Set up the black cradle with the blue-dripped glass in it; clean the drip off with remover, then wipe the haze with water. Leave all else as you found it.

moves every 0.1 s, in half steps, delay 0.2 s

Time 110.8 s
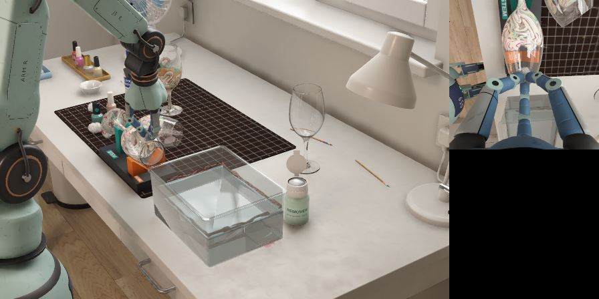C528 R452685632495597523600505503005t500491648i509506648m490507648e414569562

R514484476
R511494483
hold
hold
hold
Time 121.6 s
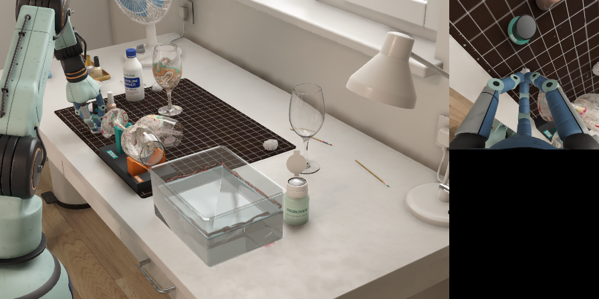C528 R402715705516598510587491452001t500492648i507504649m491505649e402608624

hold
R500482500t500512494i486491491m515491491
R500462496i488493492m514492492
R497442479500504500500t500510495i488494493m513492493
R495430457500508500500i489494493m512492493
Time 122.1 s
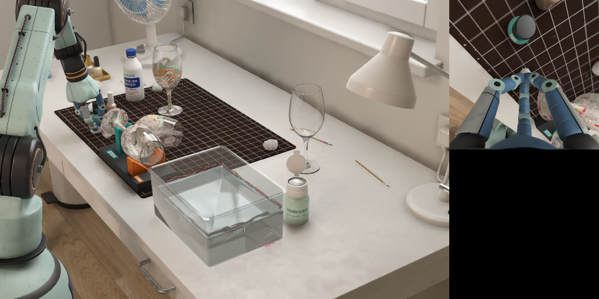C528 R402713705516598510588491453000t500493648i505503648m491506649e402607624

R491426434499514498500i489494494
R491428418497518499500i490495494
R491428414497518499500t500509495m511493493
R491430414500518500500t500509496m511493494
R493430413499518498500
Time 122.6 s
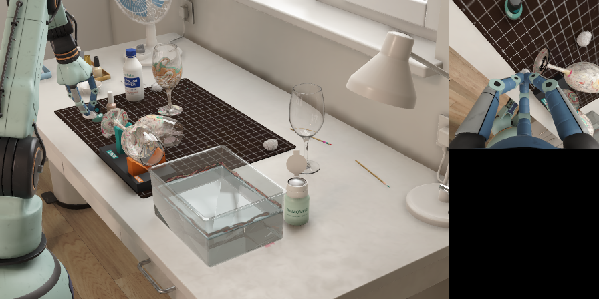C528 R401695692517598509583490445000t500493648i506503648m491506649e402592610

R496432411497518499500
R501436410497520499500
R507438407497520499500
R516444406497520499500
R524448404499520498500
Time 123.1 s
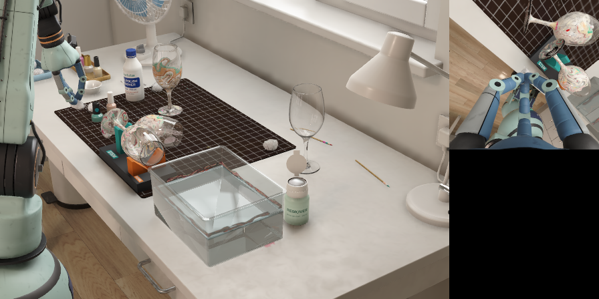C528 R400677668520598506572490431000t500493648i505503648m491506649e404576587

R533452404499520498500
R540458402497520499500
R545464404497522499500
R551468407497522499500
R557472409497520499500
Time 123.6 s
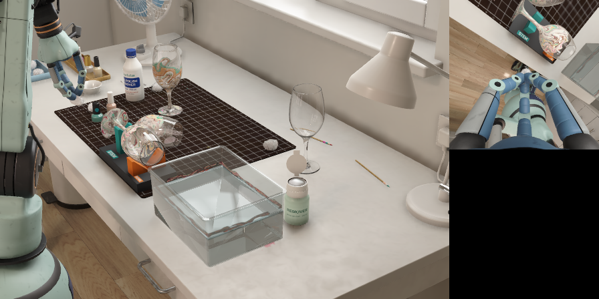C528 R407663642521598502559489420000t500493648i505503648m491506649e409568561

R562478410499520498500
R568484412499522498500
R572490416499522498500
R576496419497522499500
R581500423496522497500
